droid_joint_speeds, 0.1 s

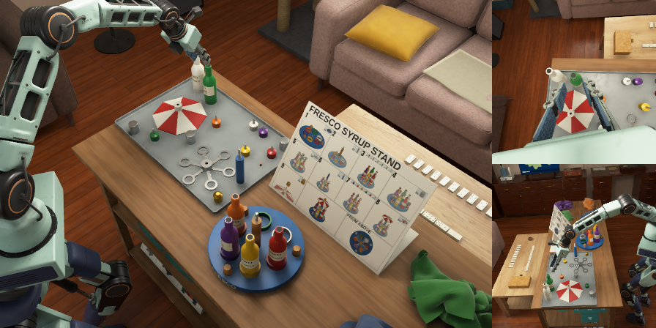R joints -60 52 -23 69 29 34 -15, 552 558 227, 36 36 -86, 71 -70 0, 39. Torso joints 363. Base. Camera 376 -715 1184, 16 63 -76, 97 -26 -1

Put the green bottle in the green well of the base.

[0.04, 0.16, 0.03, -0.15, 0.01, -0.02, 0.03, 0.70, 0.000, 0.000, 0.000, 0.00]
